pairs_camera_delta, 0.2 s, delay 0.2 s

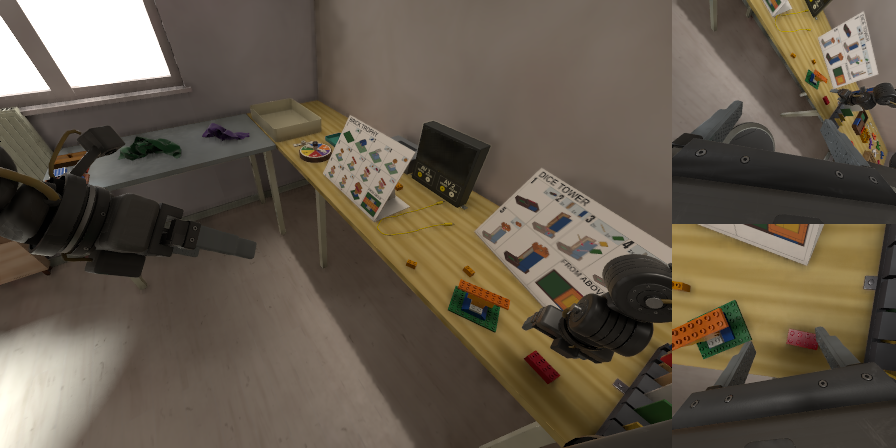R 487 260 593, 25 49 84, 75 45 -48, 84. L -155 31 335, 54 28 80, 84 -5 -55, 110. Base. Camera 698, 0 -74 -67

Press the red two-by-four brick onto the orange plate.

R: position x=+6 y=+30 z=-6 rotation rx=-0.9 ry=+12.0 rz=+12.0 | L: position x=+0 y=+0 z=+0 | base forward=+0 left=+0 turn_left=+0.0
